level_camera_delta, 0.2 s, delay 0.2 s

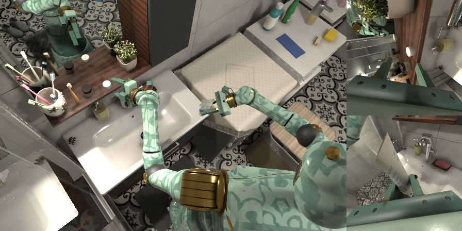R 207 976 502, -86 50 -10, -11 0 99, 30. L -194 891 554, -74 40 54, 10 86 -50, 63. Camera 2157, 6 90 43, 100 -7 0

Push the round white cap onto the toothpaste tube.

R500500500500500500470 L505501495482514527500
